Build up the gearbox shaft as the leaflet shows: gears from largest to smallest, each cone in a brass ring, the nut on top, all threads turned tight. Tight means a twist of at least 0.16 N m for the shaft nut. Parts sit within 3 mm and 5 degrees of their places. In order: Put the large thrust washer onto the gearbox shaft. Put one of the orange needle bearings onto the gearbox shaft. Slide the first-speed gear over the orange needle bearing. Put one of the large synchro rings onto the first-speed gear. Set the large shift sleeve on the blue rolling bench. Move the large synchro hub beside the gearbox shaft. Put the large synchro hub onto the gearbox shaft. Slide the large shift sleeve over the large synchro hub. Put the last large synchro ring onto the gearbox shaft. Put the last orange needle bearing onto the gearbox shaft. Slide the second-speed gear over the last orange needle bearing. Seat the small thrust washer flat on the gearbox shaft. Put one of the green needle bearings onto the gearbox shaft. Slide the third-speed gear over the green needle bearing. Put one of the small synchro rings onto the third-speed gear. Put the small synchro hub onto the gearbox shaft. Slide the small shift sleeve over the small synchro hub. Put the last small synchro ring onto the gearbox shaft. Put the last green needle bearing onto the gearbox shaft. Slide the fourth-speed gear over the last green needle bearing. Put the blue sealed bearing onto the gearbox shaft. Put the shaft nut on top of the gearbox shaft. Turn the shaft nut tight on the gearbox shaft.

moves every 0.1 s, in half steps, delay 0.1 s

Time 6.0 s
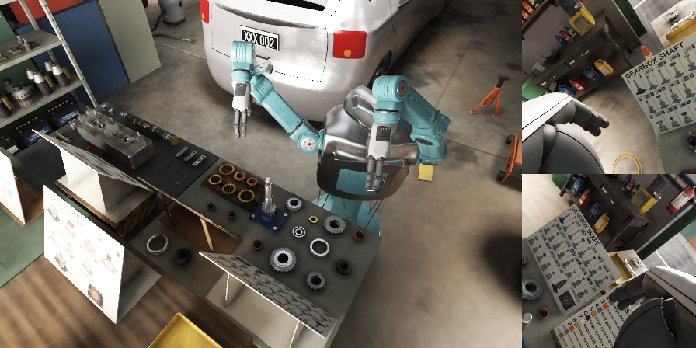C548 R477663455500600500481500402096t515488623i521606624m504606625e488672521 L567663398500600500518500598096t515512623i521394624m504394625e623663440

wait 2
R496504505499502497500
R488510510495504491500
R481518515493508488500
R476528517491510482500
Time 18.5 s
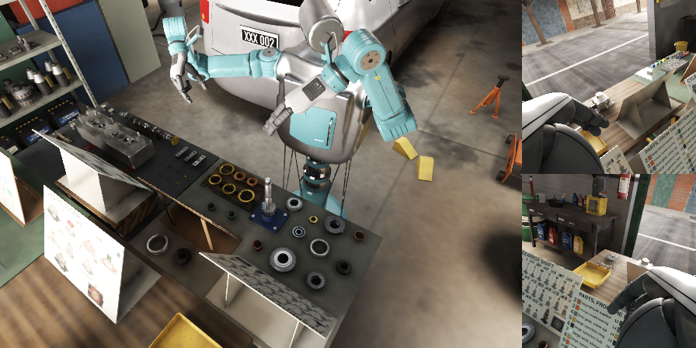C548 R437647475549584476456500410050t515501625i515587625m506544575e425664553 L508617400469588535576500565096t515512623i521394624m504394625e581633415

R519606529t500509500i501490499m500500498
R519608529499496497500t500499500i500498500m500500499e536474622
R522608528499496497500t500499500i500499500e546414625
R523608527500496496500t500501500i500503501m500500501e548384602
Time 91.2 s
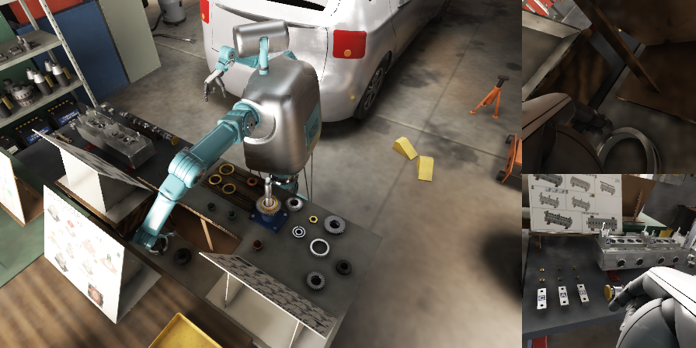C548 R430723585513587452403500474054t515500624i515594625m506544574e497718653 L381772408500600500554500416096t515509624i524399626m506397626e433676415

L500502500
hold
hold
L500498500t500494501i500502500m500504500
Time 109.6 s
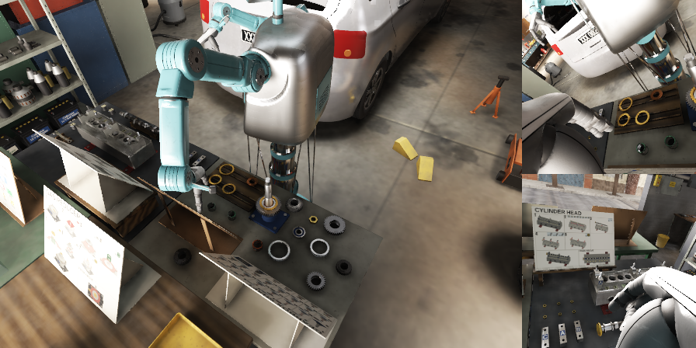C548 R430673585513587452403500474054t515500624i515594625m506544574e502666646 L440689400501600500504500400093t515508624i523402627m507398626e446591423

L391502464499472502500
L391504464499472502500
L407520468499476502500
L429544476499482502500
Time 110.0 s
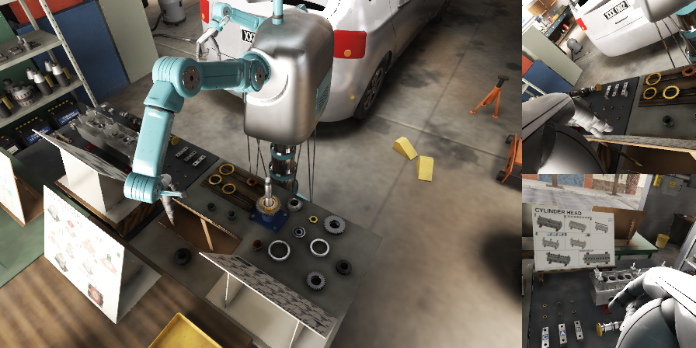C548 R430673585513587452403500474054t515500624i515594625m506544574e502666646 L417688393501600500522500403093t515508624i523402627m507398626e442600419

L460564487499488502500
L485576495
L501576498
L506570501
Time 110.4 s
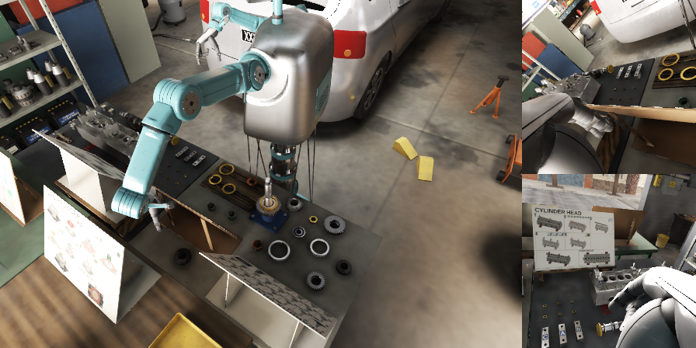C548 R430673585513587452403500474054t515500624i515594625m506544574e502666646 L407702390501600500531500405093t515508624i523402627m507398626e441615413

L504550500499500502500
L502524501
hold
hold
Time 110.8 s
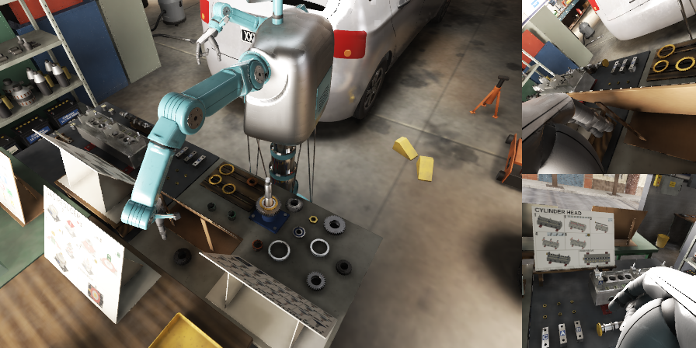C548 R430673585513587452403500474054t515500624i515594625m506544574e502666646 L408710390500600500531500405093t515508624i523402627m507398626e441620412

hold
hold
R500506500e498508499 L500506500e496506503
R500516500e498518499 L500516500e497516501
R500528500e497532501 L499528502e501528498
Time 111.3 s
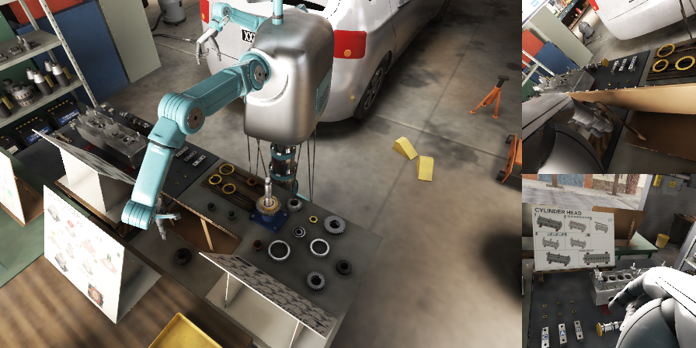C548 R430673585513587452403500474054t515500624i515594625m506544574e502667646 L408710390500600500531500405093t515508624i523402627m507398626e441620412

R500538500e496540503 L499538502e503536499
R500548500e496548503 L500548500e501546498
R497556501e499552502 L500554500e501554498
R498556499e499552502 L500554500e499552497
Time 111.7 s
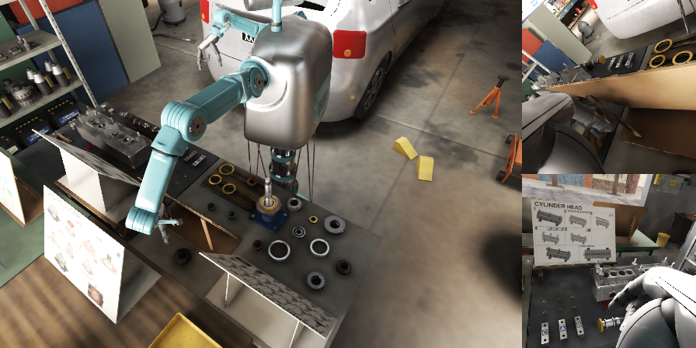C548 R430682585513587452403500474054t515500624i515594625m506544574e502678647 L408720390500600500531500405093t515508624i523402627m507398626e442630412

R500548500e498548504 L500548500e497546501
R500542500e496546505 L498542499e495542502
R499544502e496546505 L500544500e495544502
R500546500e496548505 L500544500e495544502
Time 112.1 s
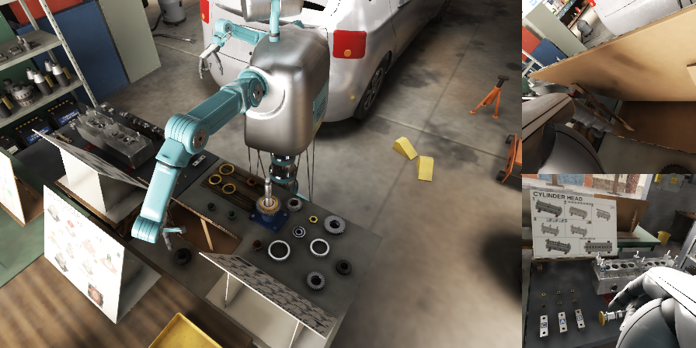C548 R430691585513587452403500474054t515500624i515594625m506544574e502685647 L408729390500600500531500405093t515508624i523402627m507398626e441638412

R500546500e496548505 L500546500e494544504
R500546500e494548504 L500546500e494544504
R500544500e494548504 L500544500e494544504
R500544500e493546505 L500544500e494544504
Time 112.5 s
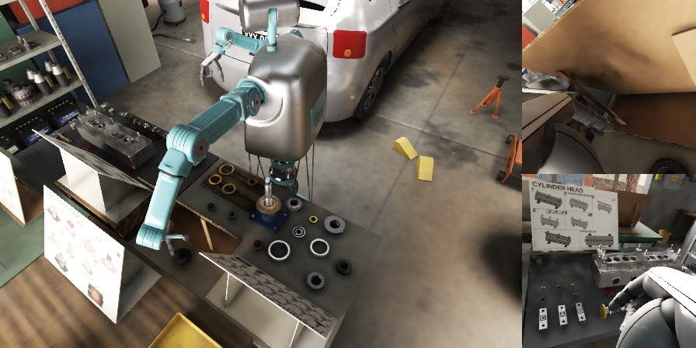C548 R430701585513587452403500474054t515500624i515594625m506544574e501695648 L408738390500600500531500405093t515508624i523402627m507398626e440647412

R500542500e493546505 L500542500e491542505
R500542500e493546505 L500542500e491540505
R500542500e493544505 L500542500e491542505
R500544500e495546506 L500544500e492544503
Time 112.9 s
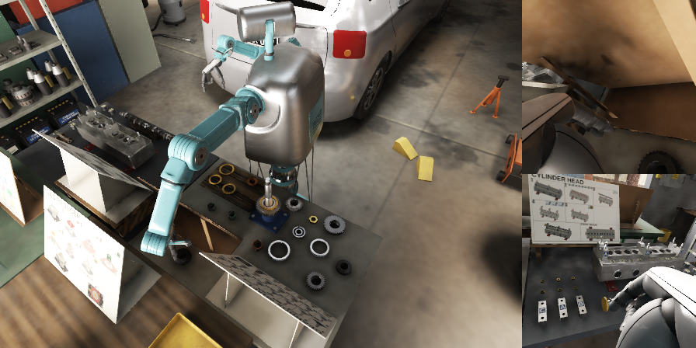C548 R430711585513587452403500474054t515500624i515594625m506544574e499707650 L408748390500600500531500405093t515508624i523402627m507398626e438658413

R500542500e495544506 L500544500e492542503
R500540500e494542508 L500540500e492540503
R500536500e491540509 L500536500e491538505
R503528499e487538509 L500528500e490532506
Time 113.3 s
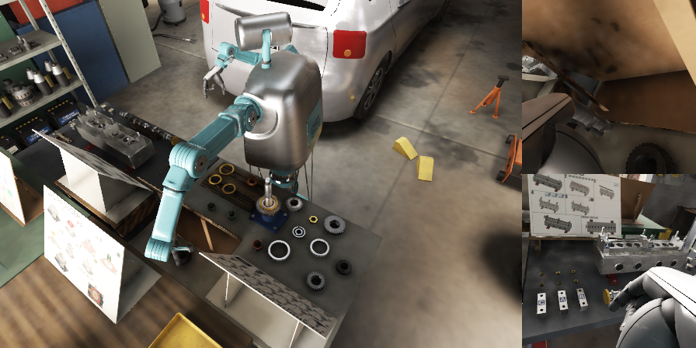C548 R430719585513587452403500474054t515500624i515594625m506544574e498714651 L408756390500600500531500405093t515508624i523402627m507398626e436665414

R503516499e490526506 L500518500
hold
hold
hold
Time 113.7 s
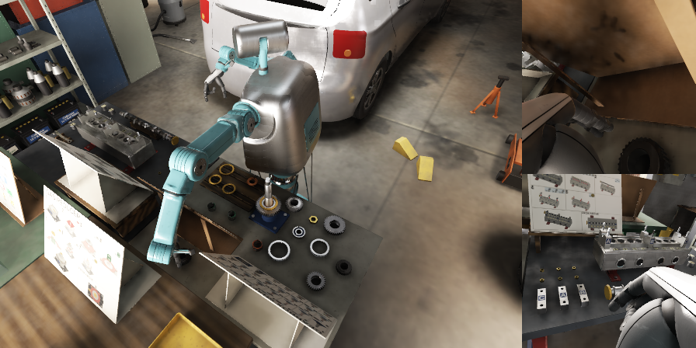C548 R430723585513587452403500474054t515500624i515594625m506544574e496720652 L408760390500600500531500405093t515508624i523402627m507398626e435669415

hold
hold
L504520506t500498500i500495498
R500500500 L507536512t500495500i500500498m500504499
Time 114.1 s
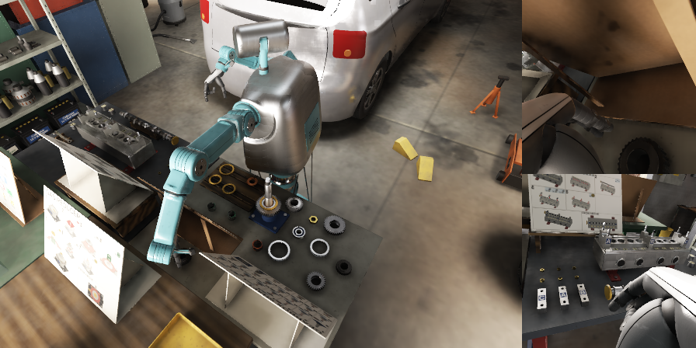C548 R430723585513587452403500474054t515500624i515594625m506544574e497719652 L408760390500600500531500405093t515508624i523402627m507398626e435669415

L507544512t500495500i500504499
L505540509t500495500i500502499m500505500
L503538504i501502499m500505500
L500532500t500493501i500501500
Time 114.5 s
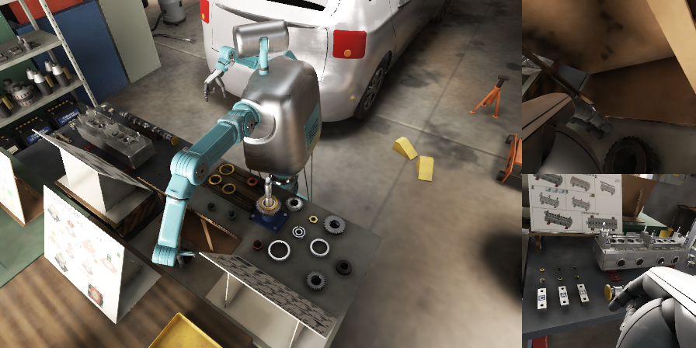C548 R430723585513587452403500474054t515500624i515594625m506544574e497719652 L409768392500600500531500405083t515502624i523405626m507402625e435673414

L500520500t500499500i500501500
L500508500
hold
hold
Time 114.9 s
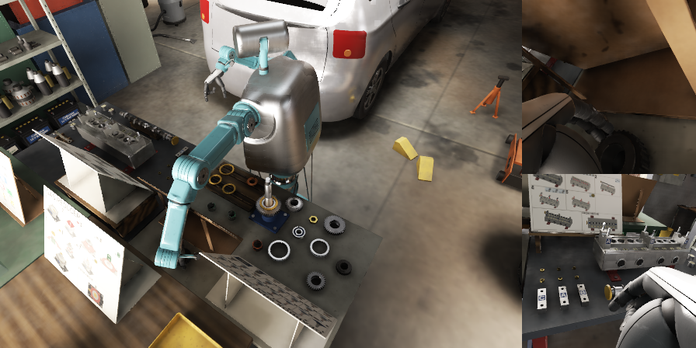C548 R430723585513587452403500474054t515500624i515594625m506544574e497719652 L409772393500600500531500405079t515500624i524406626m507406625e436677413

Lt500498500i500502500m500503500
Lt500495500i500504500m500505500
L502498501i500504500m500505500
Lt500496500i500504500m500505500
Lt500496500i500504500m500505500
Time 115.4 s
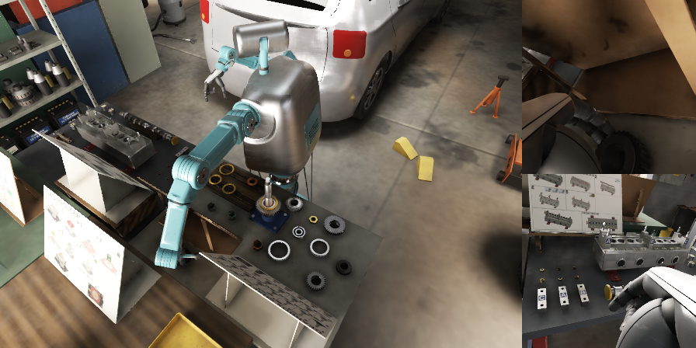C548 R430723585513587452403500474054t515500624i515594625m506544574e497719652 L410772393500600500531500405070t515496624i524410625m507411625e436676413

Lt500496500i500504500m500505500
Lt500496500i500504500m500500501
Lt500501500i500505500m500499500
Lt500494500i500503500m500504500
Lt501477498i499510500m500512498
Lt502461492i499518498m499519496
Lt503457490i499521497m499520495
Lt503457489i498523497m499522495
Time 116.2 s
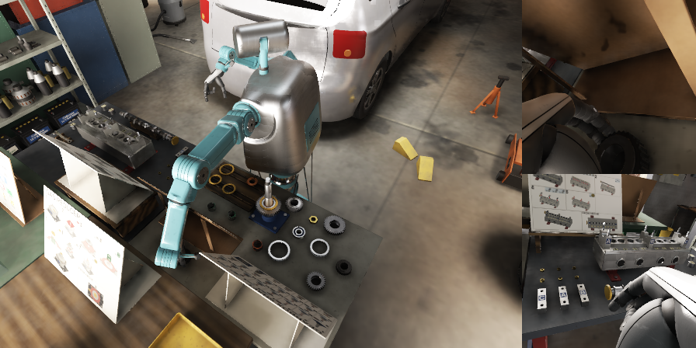C548 R430723585513587452403500474054t515500624i515594625m506544574e497719652 L410772393500600500531500405060t515490624i524415625m506415625e436676413

hold
Lm500522495
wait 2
L500482500
L500464500
L498450499
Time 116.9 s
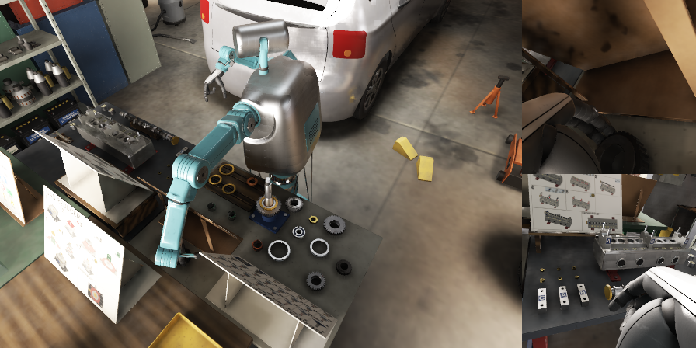C548 R430723585513587452403500474054t515500624i515594625m506544574e497720652 L410770393500600500531500405060t515490625i524416625m506415625e436675414

L498442499
L496432498
L495424497
L495420496
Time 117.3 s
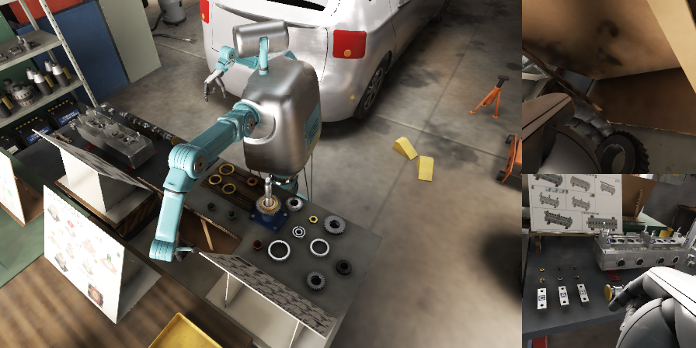C548 R430723585513587452403500474054t515500624i515594625m506544574e497719652 L409758392500600500531500405060t515490625i524416625m506415625e435666416

L497422496
L497434496
L496450498
L498472499
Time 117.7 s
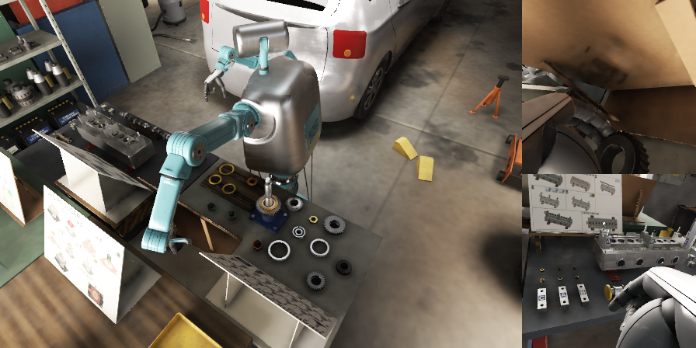C548 R430723585513587452403500474054t515500624i515594625m506544574e497719652 L408744391500600500531500405060t515490625i524416625m506415625e436657419

L500488500
hold
hold
R500498500 L500496500
R500488500e503486499 L500488500e509488495
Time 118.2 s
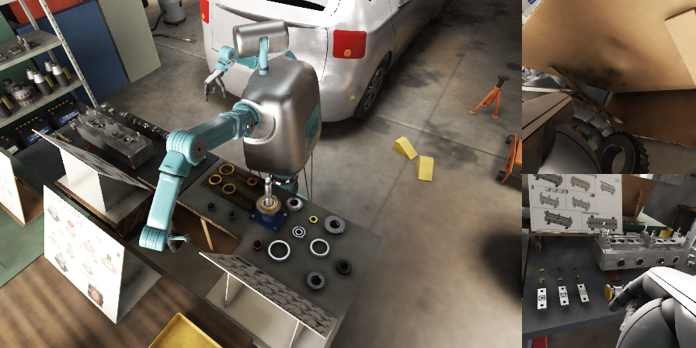C548 R430723585513587452403500474054t515500624i515594625m506544574e497719652 L408741391500600500531500405060t515490625i524416625m506415625e436655419

R502476501e505474498 L500476500e518476491
R503464499e509462495 L501464498e521464490
R503458499e507454495 L503456499e521456490
R500448500e504448495 L500446500499500502500e521450493
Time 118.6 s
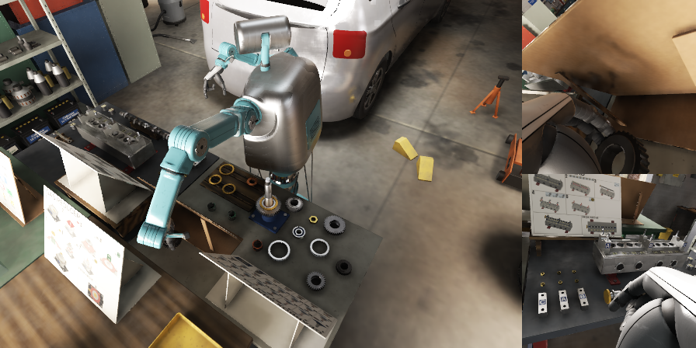C548 R430715585513587452403500474054t515500624i515594625m506544574e498712651 L408735391500600500531500405060t515490625i524416625m506415625e440648418

R500448500e502450496 L499444502e519450494
R500452500e503454495 L500448500e516454495
R500456500e505456494 L500454500e514458494
R502458501e507456495 L502456501e512460493
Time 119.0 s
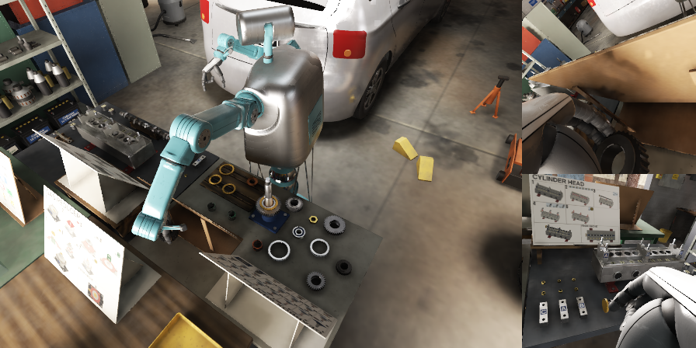C548 R430706585513587452403500474054t515500624i515594625m506544574e498704651 L408725391499600500531500405060t515490625i524416625m506415625e443640417

R502460501e507456495 L502458501e512460493
R499458502e507456495 L499456502e512460493
R499460502e507456495 L499456502e510460494
R500458500e505456494 L500454500e510460494
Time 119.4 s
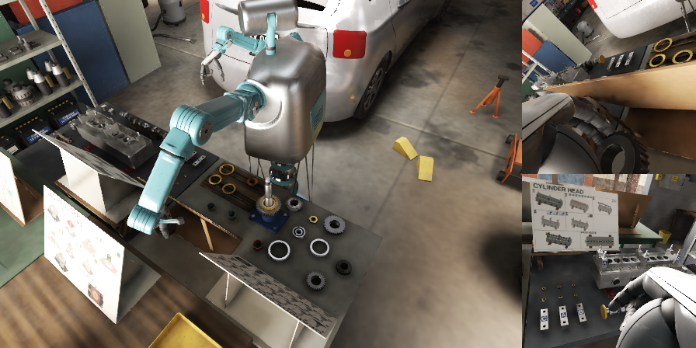C548 R430697585513587452403500474054t515500624i515594625m506544574e499695649 L408717391499600500531500405060t515490625i524416625m506415625e445632415

R500460500e505458494 L500458500e510460494
R500458500e505456494 L500456500e510460494
R500460500e504456495 L500456500e510460494
R500460500e504458495 L500454500e509460495
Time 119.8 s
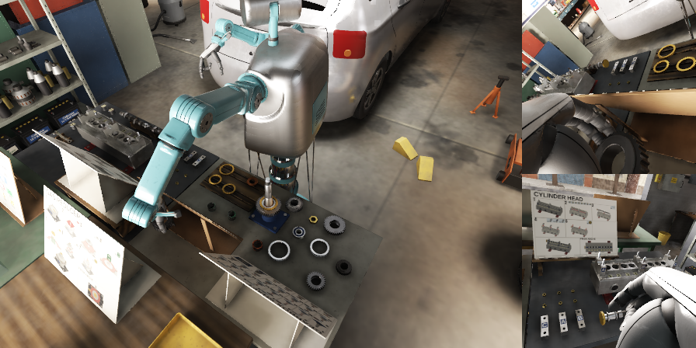C548 R430689585513587452403500474054t515500624i515594625m506544574e500686648 L408708391500600500531500405060t515490625i524416625m506415625e447624414

R500462500e504460495 L499458502e507462495
R499460502e504458495 L500458500e507462495
R499458502e504458495 L500456500e509460495
R500458500e504458495 L500456500e509460495
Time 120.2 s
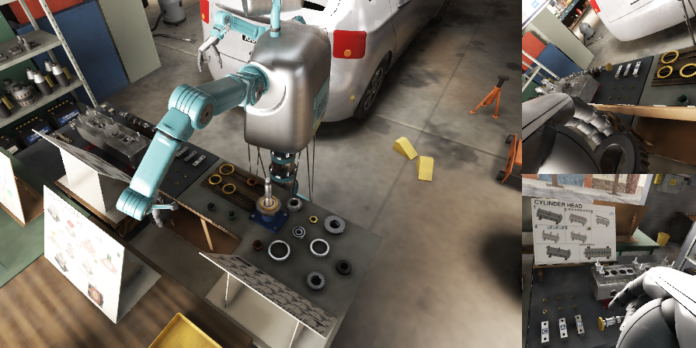C548 R430680585513587452403500474054t515500624i515594625m506544574e501677647 L408699391500600500531500405060t515490625i524416625m506415625e449615413

R500462500e504460495 L501458503e510462494
R500470500e507464495 L501466503e508466493
R499480502e507472495 L499476502e505476494
L500488500e503488495
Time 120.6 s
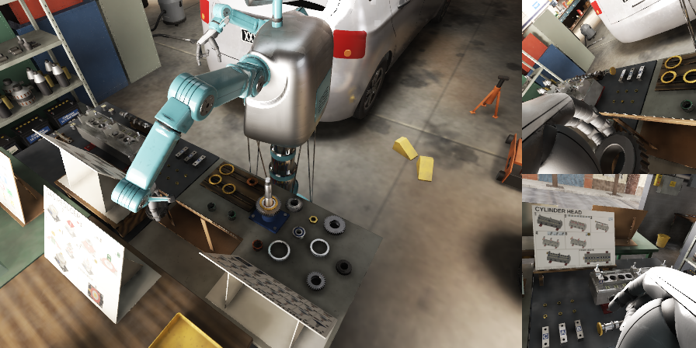C548 R430673585513587452403500474054t515500624i515594625m506544574e502667646 L408692391499600500531500405060t515490625i524416625m506415625e451606411

L500496500501500498500
hold
L500496500500500500500
hold
